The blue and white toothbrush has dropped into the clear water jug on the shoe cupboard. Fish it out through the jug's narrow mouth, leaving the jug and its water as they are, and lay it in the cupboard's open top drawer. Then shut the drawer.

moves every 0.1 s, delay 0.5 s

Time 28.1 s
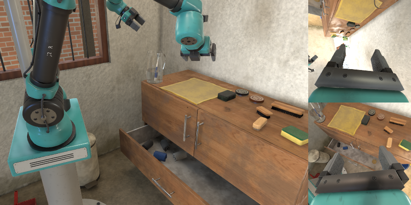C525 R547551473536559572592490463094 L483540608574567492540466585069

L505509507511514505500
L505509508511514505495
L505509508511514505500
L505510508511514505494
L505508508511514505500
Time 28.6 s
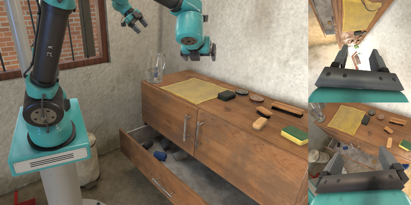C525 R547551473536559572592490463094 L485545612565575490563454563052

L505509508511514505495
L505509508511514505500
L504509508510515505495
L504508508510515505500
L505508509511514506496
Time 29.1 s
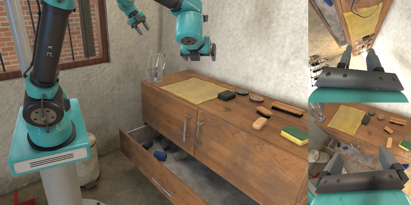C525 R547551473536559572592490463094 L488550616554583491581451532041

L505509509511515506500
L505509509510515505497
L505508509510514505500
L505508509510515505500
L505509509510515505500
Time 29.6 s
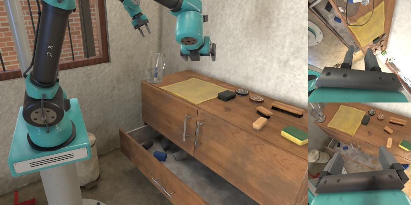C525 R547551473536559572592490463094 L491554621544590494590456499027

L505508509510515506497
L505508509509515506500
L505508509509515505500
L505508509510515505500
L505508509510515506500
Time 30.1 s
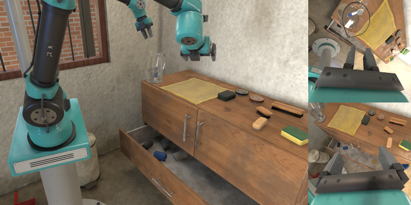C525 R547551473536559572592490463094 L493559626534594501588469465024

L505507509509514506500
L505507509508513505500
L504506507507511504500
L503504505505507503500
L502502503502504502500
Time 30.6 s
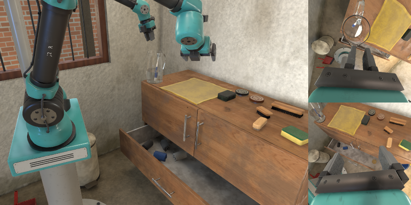C525 R547551473536559572592490463094 L496563631525596510576487437021

L500501501
hold
hold
L500501501
L503510503500499501500
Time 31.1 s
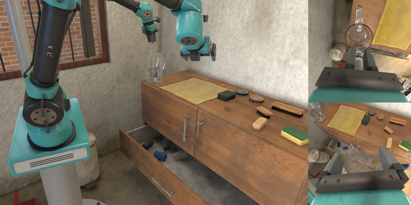C525 R547551473536559572592490463094 L498566635520597516565499424021

L505522505499499502500
L507531506498498503500
L508534507498498502500
L508533506499499501500
L506530506499499501500
L505527505
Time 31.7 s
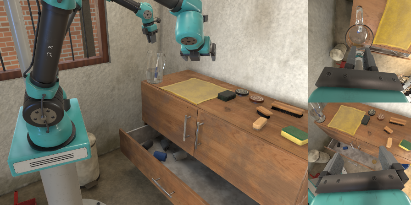C525 R547551473536559572592490463094 L499569635519597516565500424021

L505525504
L504520503
L503516502
L501508501
hold
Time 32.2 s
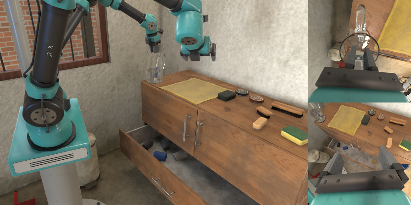C525 R547551473536559572592490463094 L503587639515598513567500426021

L500500500
L500500500500500500487
hold
hold
hold
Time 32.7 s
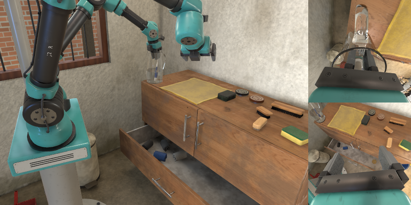C525 R547551473536559572592490463094 L504595640515598514567500426021

hold
hold
L497489497500500500497
L495476495
L494464494501500499500
L493458495502500498500
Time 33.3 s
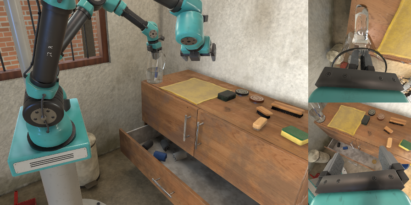C525 R547551473536559572592490463094 L504595640515598514567500426010

L495452497503500497500
L497448498504500495500
L495446497505500494500
L492446494506500493500
L489449491506500492500
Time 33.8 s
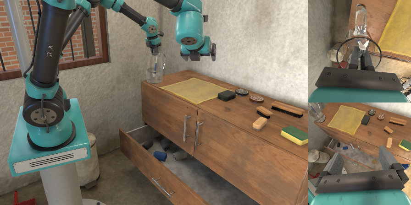C525 R547551473536559572592490463094 L502583638516598515567500426010

L487452486506501491500
L486458476504502491500
L488467465501502492500
L493486456496502494500
L498505452492503495500
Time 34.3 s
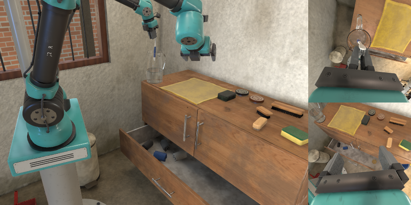C525 R547551473536559572592490463094 L498555636527593523567499426010

L502525457489500496500
L504540466486497498500
L506548473485495499500
L506549476485494499500
L506549476485494499500
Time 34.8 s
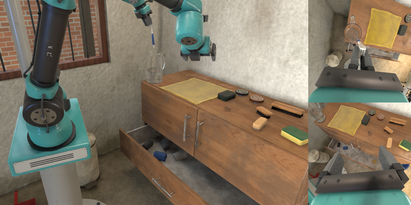C525 R547551473536559572592490463094 L493539618541588523564491424010

L506548476486494500500
L506549476486493501500
L505549477487493501500
L505548477488493501500
L505548477488493502500
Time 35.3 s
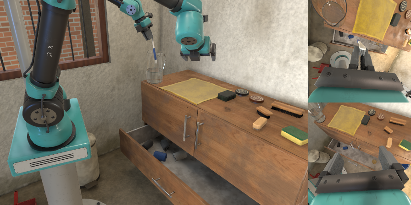C525 R547551473536559572592490463094 L495562601544590503568469434010

L506547477489493503500
L505547477489493504500
L505548476490493505500
L506549476491493505500
L506548477492493506500
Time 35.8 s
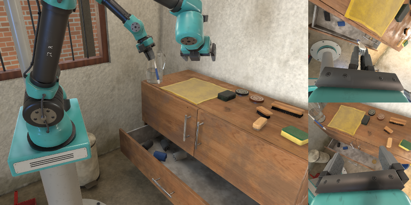C525 R547551473536559572592490463094 L499589588543589487577456453010

L506547478492492506500
L506547477492492506500
L506547477493493507500
L507548477494494507500
L508548477495494506500
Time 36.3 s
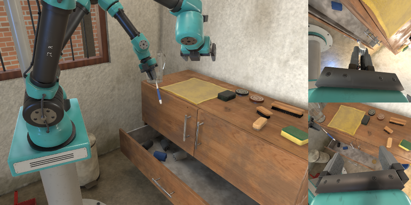C525 R547551473536559572592490463094 L502615575538589475586456473010

L509547478495493506500
L510546478495494506500
L511546478496494506500
L511546478497494506500
L511544479498495505500
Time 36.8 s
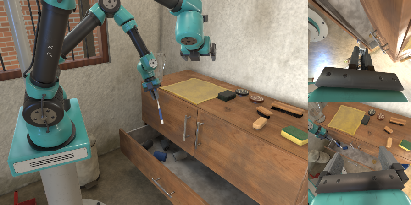C525 R547551473536559572592490463094 L506642562530590468593465490010

L511538482498495503500
L509529487498496502500
L506519491499498501500
L503509496500499501500
hold
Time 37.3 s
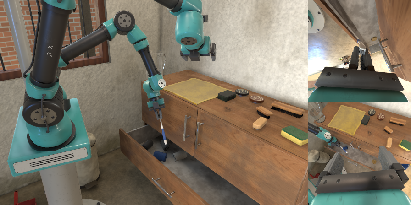C525 R547551473536559572592490463094 L512668550524590464597476504010

L501500500
hold
L501501499
L505509494500499500500
L511519487
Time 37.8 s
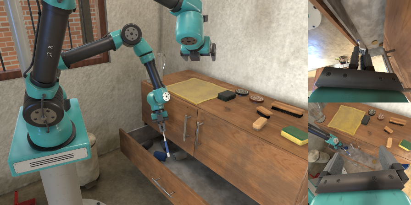C525 R547551473536559572592490463094 L515679544522591464598480509010

L516529481500498501500
L520536476500497501500
L519540472500496501500
L517542471500496501500
L516543472499496502500
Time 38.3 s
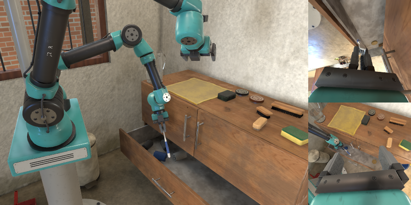C525 R547551473536559572592490463094 L517682542522591464597480510010

L515545474498496504500
L511545482498495505500
L506545493499494505500
L498539508499493504500
L491534520499493503500
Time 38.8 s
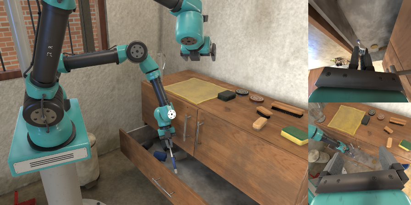C525 R547551473536559572592490463094 L527703528522591465597483516010

L489530526499494502500
L488529526499494502500
L489530522500494502500
L491533519501494501500
L493534514501495500500
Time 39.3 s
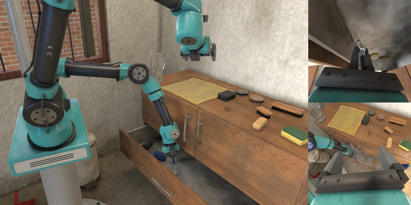C525 R547551473536559572592490463094 L530726525517592465596492526010

L495533509500495500500
L497529506501496499500
L498522504501497499500
L499511503
hold
